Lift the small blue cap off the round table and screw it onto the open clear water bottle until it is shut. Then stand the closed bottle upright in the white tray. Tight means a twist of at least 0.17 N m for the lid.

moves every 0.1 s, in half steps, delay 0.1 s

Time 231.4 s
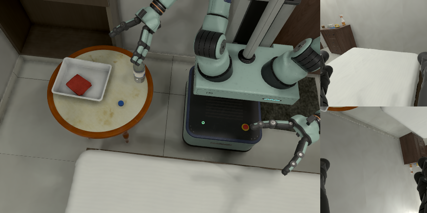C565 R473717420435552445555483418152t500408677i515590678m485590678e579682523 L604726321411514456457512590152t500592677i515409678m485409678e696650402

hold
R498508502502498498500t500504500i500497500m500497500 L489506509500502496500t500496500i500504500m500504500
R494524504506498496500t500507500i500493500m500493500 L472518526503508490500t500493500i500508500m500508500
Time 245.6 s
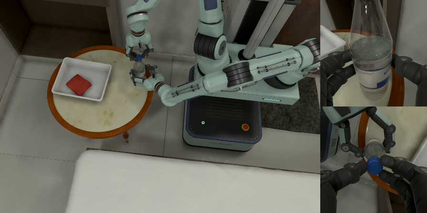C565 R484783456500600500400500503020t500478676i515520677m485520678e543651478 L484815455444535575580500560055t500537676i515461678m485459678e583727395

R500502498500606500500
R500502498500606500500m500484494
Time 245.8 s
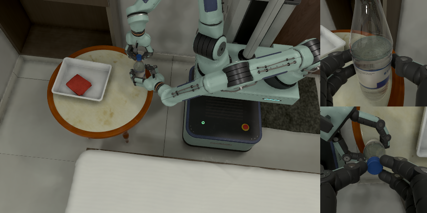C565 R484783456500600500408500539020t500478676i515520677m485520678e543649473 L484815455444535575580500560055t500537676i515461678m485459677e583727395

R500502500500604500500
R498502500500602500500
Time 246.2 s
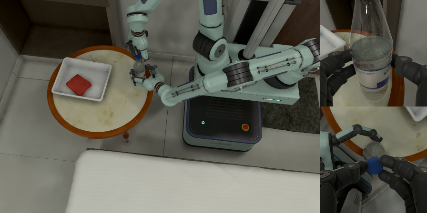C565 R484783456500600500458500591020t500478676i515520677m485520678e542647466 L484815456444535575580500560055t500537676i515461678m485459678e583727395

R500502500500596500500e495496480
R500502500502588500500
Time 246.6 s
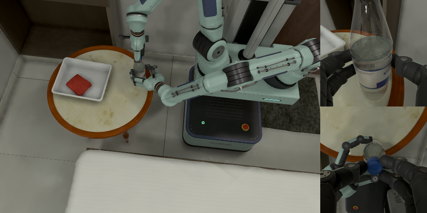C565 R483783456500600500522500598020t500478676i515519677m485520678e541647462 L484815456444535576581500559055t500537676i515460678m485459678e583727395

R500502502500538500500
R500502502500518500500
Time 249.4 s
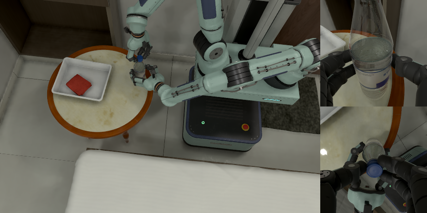C565 R484784455500600500572500569019t500478676i515516676m485522677e540646458 L484815455444534576581500559055t500537676i515461678m485459678e583727395

Rt500523490i500486495m500480493
Rt500512496i500493498m500490497
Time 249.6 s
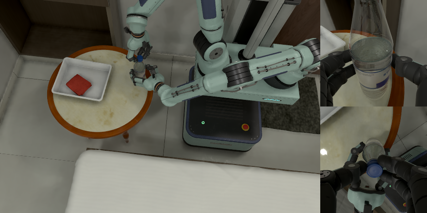C565 R484784455500600500572500569018t500478676i515516676m485522677e540646458 L484815455444534576581500559055t500537676i515461678m485459678e583727395

Rt500499500i500501500m500500501
Rm500501500
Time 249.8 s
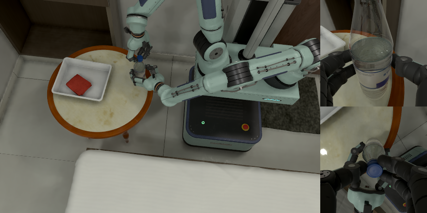C565 R484784455500600500572500569019t500477676i515516677m485522678e540646458 L484815455444534576581500559055t500537676i515461678m485459678e583727395

Rt500499500i500501500
Ri500501500m500501499
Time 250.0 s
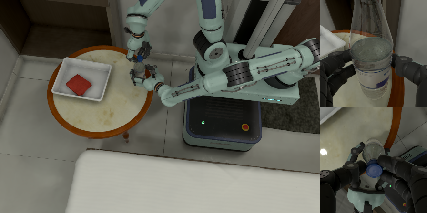C565 R484784455500600500572500569022t500475676i515516677m485524678e540646458 L484815455444534576581500559055t500537676i515461678m485459678e583727395

Rt500500499i500502500
Rt500496500i500506500m500505500
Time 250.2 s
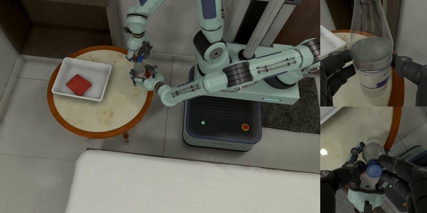C565 R484784455500600500572500569023t500475676i515517677m485524678e540646458 L484815455444534575580500560055t500537676i515461678m485459678e583727395

Rt500494500i500512501m500505500
Rt500493500i500512501
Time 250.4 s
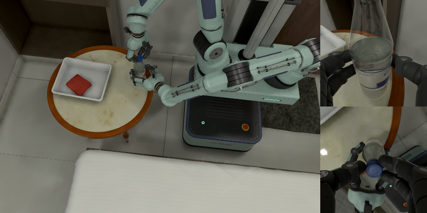C565 R484784455500600500573500569028t500473676i515520677m485526678e540646458 L484815455444534575580500560055t500537676i515461678m485459678e583727395

Rt500497500i500507501m500501500
Rt500500501
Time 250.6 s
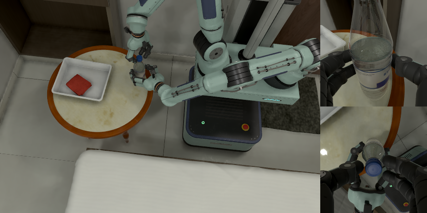C565 R484784455500600500573500569037t500469676i515528677m485529678e540646458 L484815455444534575580500560055t500537676i515461678m485459678e583727395

hold
hold
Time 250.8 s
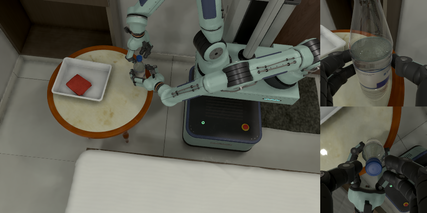C565 R484784455500600500573500569037t500469677i515529678m485528678e540646458 L484815456444534575580500560055t500537676i515461678m485459678e583727395

Rt500501500
hold
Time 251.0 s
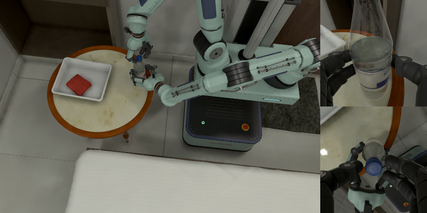C565 R484784455500600500573500569037t500470677i515529678m485528678e540646458 L484815456444534575580500560055t500537676i515461678m485459678e583727395

R500500500500498500500
R500500500500486500500
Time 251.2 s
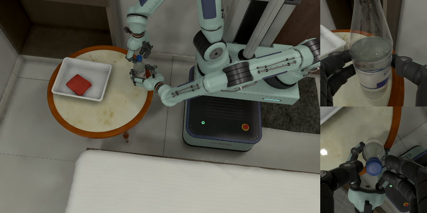C565 R484784455500600500572500569036t500470677i515529678m485528678e540646458 L484815456444535575580500560055t500537676i515461678m485459678e583727395

R500500498500470500500
R500498496500462500500
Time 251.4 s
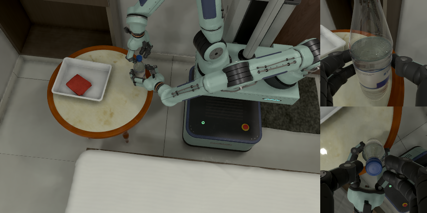C565 R484784455500600500568500573036t500470677i515529678m485528678e540646458 L484815455444535575580500560055t500537676i515461678m485459678e583727395

R502498496500464500500
R502500498500476500500
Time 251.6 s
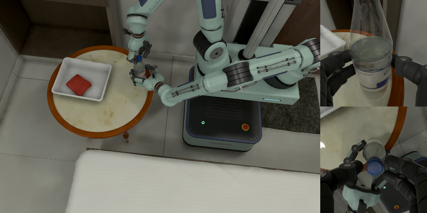C565 R484784455500600500557500582036t500470677i515529678m485528678e541646459 L484815455444535575580500560055t500537676i515461678m485459678e583727395

hold
hold
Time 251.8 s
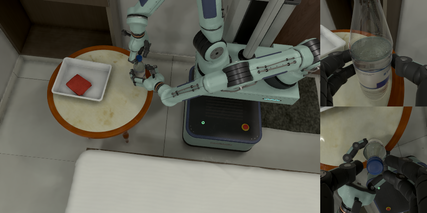C565 R484784455500600500551500586036t500470677i515529678m485528678e541646459 L484815455444535575580500560055t500537676i515461678m485459678e583727395

Rt500502499i500499500
Rt500506499i500496500m500496500
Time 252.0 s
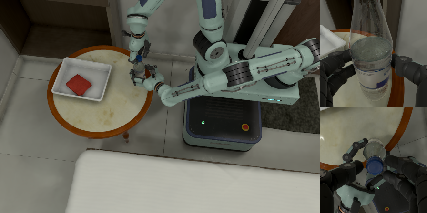C565 R484784455500600500551500586036t500470677i515529678m485528678e541646459 L484815455444535575580500560055t500537676i515461678m485459678e583727395

Rt500505500
Rt500504500i500496500
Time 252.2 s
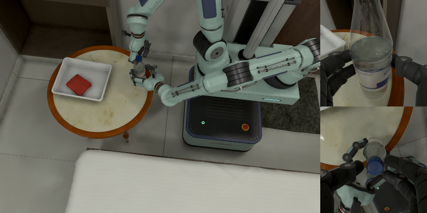C565 R484784455500600500551500586031t500473676i515527678m485527678e541646459 L484815455444535575580500560055t500537676i515461678m485459678e583727395

Rt500504500i500496500m500496500
Rt500504500i500496500m500496500
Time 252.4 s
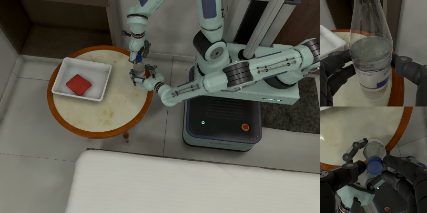C565 R484784455500600500551500586027t500475676i515525678m485525678e541646459 L484815455444535575580500560055t500537676i515461678m485459678e583727395

Rt500499500i500496500
Ri500501500m500496500
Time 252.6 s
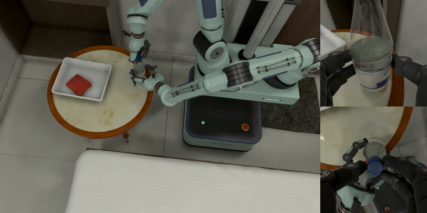C565 R484784455500600500551500586024t500477677i515524678m485522678e541646459 L484815455444535575580500560055t500537676i515461678m485459678e583727395

Rt500499500i500501500m500496501
hold
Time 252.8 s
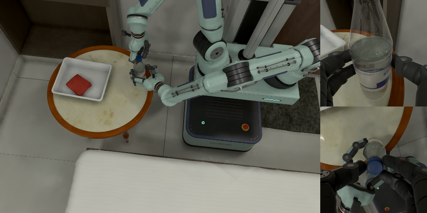C565 R484784455500600500551500586025t500475677i515524678m485521678e541646459 L484815455444535575580500560055t500537676i515461678m485459678e583727395

Ri500499500m500501500
Rt500509497i500492498m500494497
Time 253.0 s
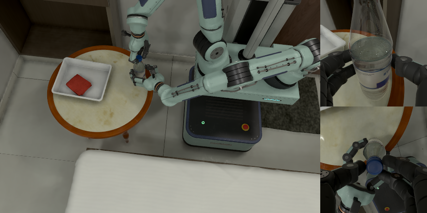C565 R484784455500600500551500586025t500475677i515524678m485519679e541646459 L484815455444535575580500560055t500537676i515461678m485459678e583727395

Rt500514495i500488497m500491496
Rt500514495i500488496m500489496
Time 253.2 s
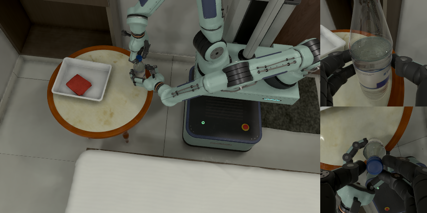C565 R484784455500600500551500586022t500477676i515523678m485519678e541646459 L484815456444535575580500560055t500537676i515461678m485459678e583727395

R500498500500502500500t500516494i500487496m500488496
R500498500500516500500t500518493i500485495m500486495
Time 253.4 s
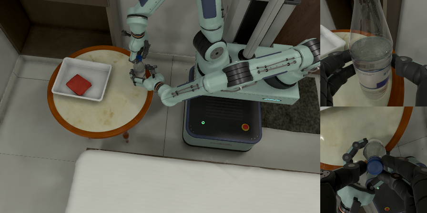C565 R484784455500600500551500586020t500478676i515522678m485518677e540646459 L484815455444535575580500560055t500537676i515461678m485459678e583727395

R498498500500530500500t500519492i500484494
R498498500500538500500t500521492i500483494m500484494
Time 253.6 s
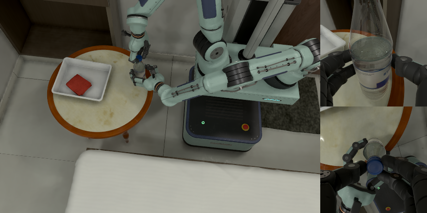C565 R484784455500600500557500582019t500478676i515522678m485518677e540646459 L484815455444535575580500560055t500537676i515461678m485459678e583727395

R500498500500538500500t500523490i500481493m500482493
R500498500500524500500t500526488i500479492m500480492
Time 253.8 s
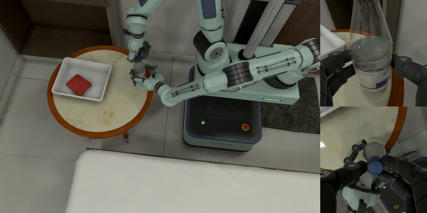C565 R484784455500600500567500574019t500478676i515522678m485518677e540646458 L484815456445535576581500559055t500537676i515460678m485459678e583727395

Rt500527487i500477491m500478491
R500498500500504500500m500479491
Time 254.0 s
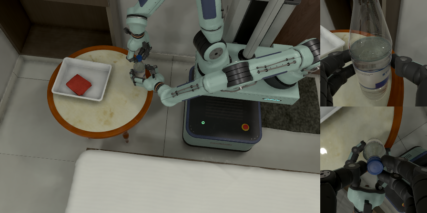C565 R484784455500600500572500570019t500478676i515522678m485518677e540646458 L484815456445535576581500559055t500537676i515460678m485459678e583727395

hold
hold
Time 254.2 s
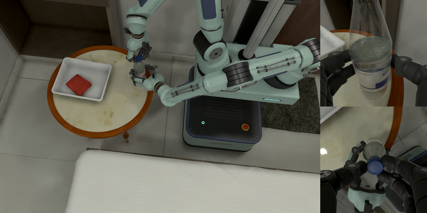C565 R484784455500600500572500569019t500478676i515522678m485517677e540646458 L484815456445535576581500559055t500537676i515460678m485459678e583727395

Rt500514495i500488496m500489496 Lt500493498i500506499m500506499
Rt500499500i500499500m500499500 Lt500499500i500500501m500501500
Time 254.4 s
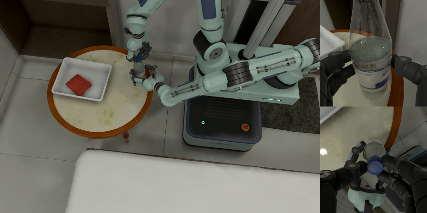C565 R484784455500600500572500570019t500478676i515522678m485517677e540646458 L484815456445535576581500559055t500537676i515460678m485459678e583727395

Ri500501500m500501500 Lt500501500i500499500m500499500
hold
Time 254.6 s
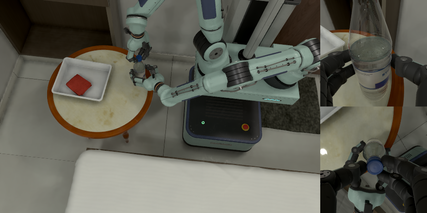C565 R484784455500600500572500569022t500476676i515522678m485518678e540646458 L484815456445535576581500559057t500538676i515459679m485457678e583727395

Rt500501500i500501500m500501500 Lt500501500i500500499m500499500
Rt500500499m500501500 Lt500501500i500499500
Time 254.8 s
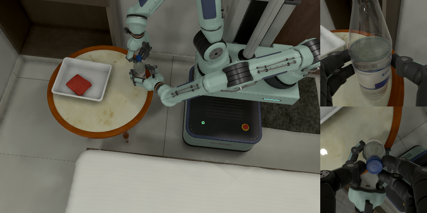C565 R484784455500600500572500569023t500475676i515524678m485519678e540646458 L484816455444535576581500559059t500539676i515458679m485457678e583727395

Rt500496500i500504500m500505500 Lt500505500i500495500m500495500
Rt500491500i500508500m500510500 Lt500512500i500491500m500491500
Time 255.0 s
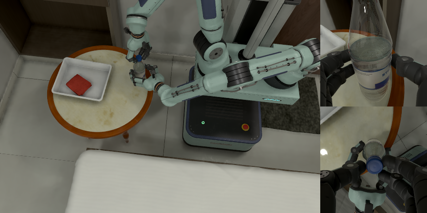C565 R484784455500600500573500569024t500475676i515524678m485520678e540646458 L484816455444535575580500560060t500539676i515458679m485456678e583727395

Rt500490500m500510500 Lm500493500
Rt500494500i500504500 Lt500507500i500497499m500496500
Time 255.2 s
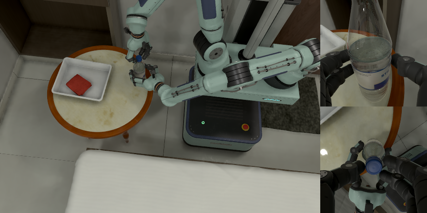C565 R484784455500600500573500569035t500470676i515529678m485525678e540646458 L484816455444534575580500560072t500546676i515452679m485451678e583727395

Rt500499500 Lt500502500m500501500
Rt500502500 Li500501500
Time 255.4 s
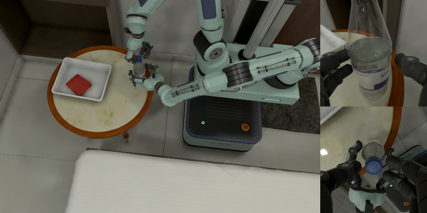C565 R484784455500600500573500569042t500466676i515531678m485530678e540646458 L484816455444534575580500560078t500550676i515451678m485449678e583727395

R500500504496504500500t500497500i500504499m500506500 L509494489t500504500i500496500m500497500
R499498508492510499500t500493500i500508499m500509500 L524486469t500507500i500493500m500494500
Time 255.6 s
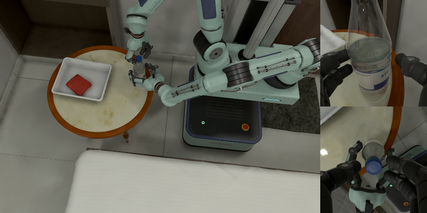C565 R484784455500600500573500568041t500467676i515531678m485530678e540646458 L484815455444534575580500560077t500550676i515451678m485450678e584726394

R499496514486516497500t500489500i500511500m500512500 L540472444i500494500m500495500
R499496516482522497500t500489500i500512500m500512500 L553458427
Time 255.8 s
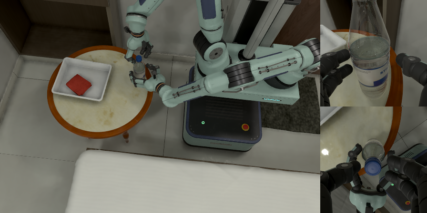C565 R483784456501600496576502565051t500462676i515536678m485536678e540646459 L487814451444534575580500560086t500555676i515447678m485446678e586722390

R499498520480526495500t500489500i500512500m500512500 L559448420
R499498522478528493500t500490500i500511500m500511500e485508513 L559440420
